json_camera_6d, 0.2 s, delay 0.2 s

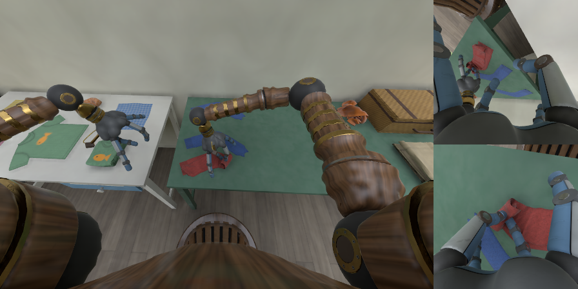R 39 76 795, 42 71 56, -73 -10 68, 2, tips 0 -10 180, 116 0 177, 0 11 181, -116 0 177. L -363 -17 682, 43 47 77, -90 30 32, 51, tips 0 35 179, 146 0 157, 0 -35 179, -146 0 158. Base. Head 0 56. Camera 1547, 0 -55 -83
{"right": {"position": [0.039, 0.076, 0.795], "rotation": [-0.539, 0.698, -0.471, -0.727, -0.104, 0.679], "gripper": 0.002, "thumb": [0.000, -0.010, 0.180], "index": [0.116, 0.000, 0.177], "middle": [0.000, 0.011, 0.181], "ring": [-0.116, 0.000, 0.177]}, "left": {"position": [-0.363, -0.017, 0.682], "rotation": [0.084, 0.829, -0.553, -0.899, 0.303, 0.316], "gripper": 0.051, "thumb": [0.000, 0.035, 0.179], "index": [0.146, 0.000, 0.157], "middle": [0.000, -0.035, 0.179], "ring": [-0.146, 0.000, 0.158]}, "base": [0.000, 0.000, 0.000], "head": [0.005, 0.979]}

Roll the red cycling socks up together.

{"right": {"position": [0.032, 0.077, 0.805], "rotation": [-0.537, 0.702, -0.467, -0.695, -0.055, 0.717], "gripper": 0.000, "thumb": [0.000, 0.002, 0.174], "index": [0.116, 0.000, 0.177], "middle": [0.000, -0.005, 0.171], "ring": [-0.116, 0.000, 0.177]}, "left": {"position": [-0.363, -0.017, 0.682], "rotation": [0.084, 0.829, -0.553, -0.899, 0.303, 0.317], "gripper": 0.051, "thumb": [0.000, 0.036, 0.179], "index": [0.146, 0.000, 0.158], "middle": [0.000, -0.035, 0.178], "ring": [-0.146, 0.000, 0.158]}, "base": [0.000, 0.000, 0.000], "head": [0.005, 0.979]}
